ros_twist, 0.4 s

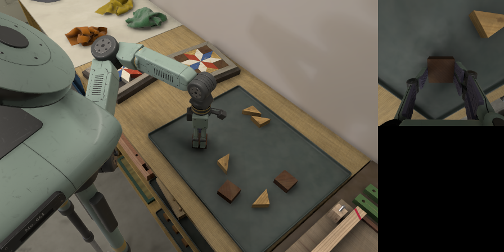R 539 -174 47, 0 0 -100, -88 -48 0, 54. Base. Camera -35 -512 882, 54 36 -76, 55 -83 -1

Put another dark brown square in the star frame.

twist: {linear: {x: 0.044, y: 0.093, z: 0.123}, angular: {x: 0.00, y: -0.01, z: 0.18}}
gripper: {position: 0.045}
cmd_vel: {linear: {x: 0.000, y: 0.000}, angular: {z: 0.000}}
